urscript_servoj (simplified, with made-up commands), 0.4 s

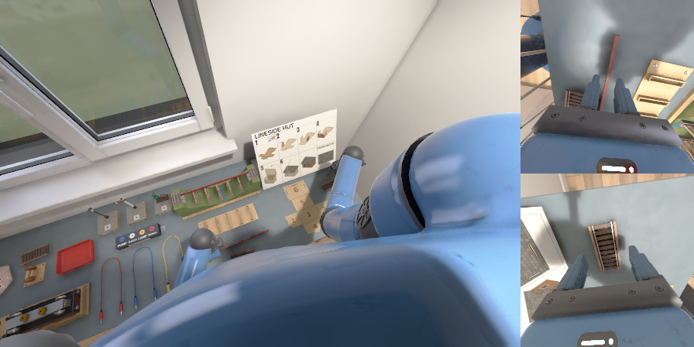R joints 46 12 75 0 -87 -141, 374 -524 50, 0 0 -100, -100 -8 0, 74. L joints -30 -20 106 0 -86 -59, 274 104 38, 0 0 -100, 100 2 0, 28. Torso joints 771. Base. Camera 91 -24 919, 46 -18 -87, -36 -93 0
right: servoj([0.8100, 0.2064, 1.3112, 0.0036, -1.5160, -2.4658])
right: rq_move(53)
left: servoj([-0.5223, -0.3515, 1.8495, 0.0007, -1.4987, -1.0252])
left: rq_move(178)
set_torso([0.771])
set_base([0.000, 0.000, 0.0000])

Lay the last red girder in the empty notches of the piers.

left: servoj([-0.5355, -0.3336, 1.7623, 0.0001, -1.4283, -1.0210])
left: rq_move(199)
